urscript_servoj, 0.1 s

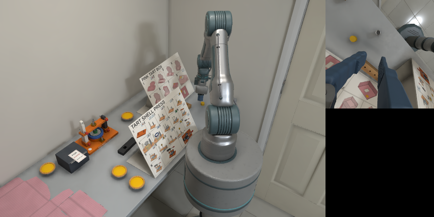R joints 71 37 111 2 33 -81, 196 -476 132, 1 2 -100, -14 99 2, 35. Torso joints 310. Base. Camera -8 939 1119, 24 -76 -60, -96 -30 0
servoj([1.2453, 0.6383, 1.9453, 0.0328, 0.5755, -1.4153])
rq_move(157)
set_torso([0.310])
set_base([0.000, 0.000, 0.0000])

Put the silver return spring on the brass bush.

servoj([1.3256, 0.7138, 1.9457, 0.0146, 0.4841, -1.3672])
